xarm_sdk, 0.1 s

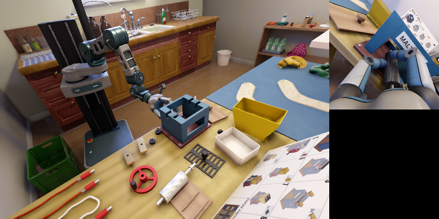R 644 430 33, 87 44 -25, 45 -89 0, 28, tips 0 -4 154, 37 0 157, 0 44 167, -94 0 157. Base. Camera 1197 179 524, -75 27 -60, 41 91 -10
arm.set_servo_cartesian([643.7, 430.0, 33.2, -179.0, -75.8, 25.6])
arm.set_gripper_position(151)
arm.move_thumb(0.0, -3.7, 153.9)
arm.move_index(37.0, 0.0, 157.5)
arm.move_middle(0.0, 43.7, 166.8)
arm.move_ring(-93.8, 0.0, 157.5)
base.move(0.0, 0.0, 0.0)

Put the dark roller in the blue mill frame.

arm.set_servo_cartesian([639.1, 428.8, 42.5, -180.5, -76.0, 27.1])
arm.set_gripper_position(71)
arm.move_thumb(0.0, 9.6, 144.5)
arm.move_index(37.3, 0.0, 157.6)
arm.move_middle(0.0, 22.7, 162.8)
